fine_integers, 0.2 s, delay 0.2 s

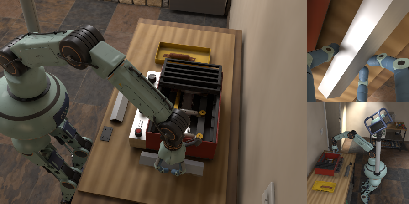R 589 -215 933, 0 0 -100, -1 -100 0, 44, tips 0 -43 146, 12 20 141, -13 20 141. Base. Camera 634 -758 1954, -12 62 -77, 98 20 0
58855,-21525,93277,-31393,130,-69,4427,0,-4305,14629,1200,2028,14098,-1256,2021,14103,0,0,0

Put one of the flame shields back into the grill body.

59256,-18237,100404,-31283,133,-11,2980,0,-690,13409,-92,-70,12979,28,28,13030,2,-1,1
